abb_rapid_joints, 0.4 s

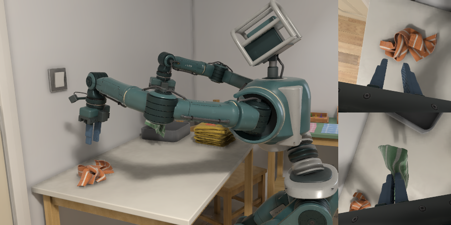R joints 108 19 -85 77 -87 97 -73, 542 -68 995, 23 0 -97, -73 -66 -17, 4. L joints 106 50 -94 71 -87 91 -159, 579 365 940, 20 1 -98, 0 -100 -1, 29. Torso joints 251. Base. Camera -162 1244 1237, 44 -88 -19, -90 -44 -4
T_ROB_R: MoveAbsJ [107.9,19.1,-84.9,76.8,-87.0,97.2,-73.4], vmax, fine, tool0;
T_ROB_R: g_MoveTo 4.2;
T_ROB_L: MoveAbsJ [106.1,49.7,-94.1,71.0,-87.5,90.7,-158.8], vmax, fine, tool0;
T_ROB_L: g_MoveTo 29.4;
Set_torso [250.6];
Set_base [0.0,0.0,0.0];

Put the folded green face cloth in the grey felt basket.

T_ROB_R: MoveAbsJ [106.9,25.6,-85.5,74.9,-90.6,94.0,-70.5], vmax, fine, tool0;
T_ROB_R: g_MoveTo 0.0;
